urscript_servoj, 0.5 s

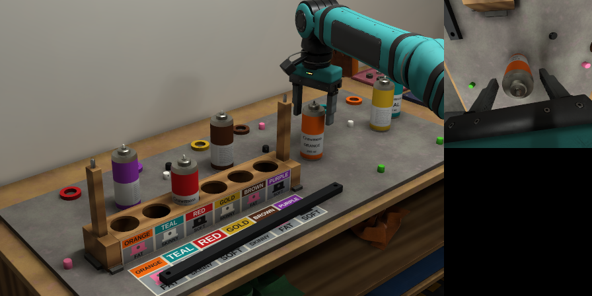R joints 35 10 82 0 88 63, 634 -399 121, 0 0 -100, 99 -13 0, 77. Base. Camera 29 897 738, 49 -75 -44, -84 -55 -1
servoj([0.6095, 0.1718, 1.4266, 0.0018, 1.5435, 1.0947])
rq_move(76)
set_base([0.000, 0.000, 0.0000])

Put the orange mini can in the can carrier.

servoj([0.6089, 0.1707, 1.4276, 0.0007, 1.5423, 1.0953])
rq_move(226)
set_base([0.000, 0.000, 0.0001])
